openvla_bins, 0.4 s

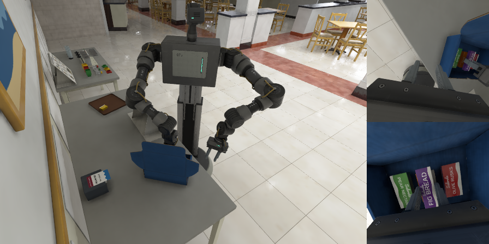R -88 257 1179, -7 89 44, -98 -14 13, 33. L 159 206 1112, -31 83 46, -94 -33 -3, 41. Base. Camera 1764, 3 -79 -62

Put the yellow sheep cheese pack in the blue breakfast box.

128 131 131 128 128 127 103 128 128 128 128 128 128 95 128 128 128
